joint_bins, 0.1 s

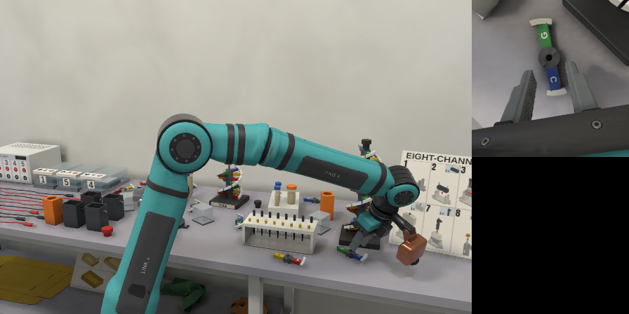R joints 45 14 95 24 85 56, 600 -411 49, 13 45 -89, 96 -28 0, 35. Base. Camera -494 -777 590, 78 57 -25, 58 -81 -1

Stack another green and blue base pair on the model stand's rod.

128 129 130 128 126 127 81 128 128 128
